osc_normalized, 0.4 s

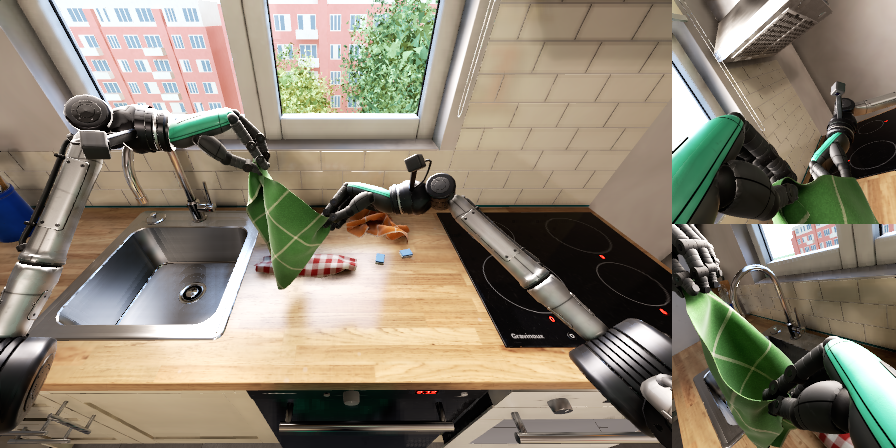R 493 17 411, -38 77 -52, 85 51 14, 0, tips 17 45 125, 28 51 126, 4 46 125, -13 47 122, -27 49 110. L 491 129 537, 10 -64 -76, -30 71 -64, 0, tips 12 -38 125, 17 -50 125, 3 -49 126, -12 -47 122, -28 -48 109. Base. Head 0 39. Camera 88 0 734, 77 0 -63, 0 -100 0

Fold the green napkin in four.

[-0.006, -0.077, 0.126, -0.131, -0.198, -0.196, 1.00, 0.000, 0.000, 0.000, 0.000, 0.000, 0.000, 0.000, 0.000, 0.000, 0.000, 0.000, 0.000, 0.000, 0.000, 0.000, 0.002, 0.098, -0.132, 0.004, 0.196, 0.167, 1.00, 0.000, 0.000, 0.000, 0.000, 0.000, 0.000, 0.000, 0.000, 0.000, 0.000, 0.000, 0.000, 0.000, 0.000, 0.000, 0.000, 0.000, 0.000, 0.000, 0.000]
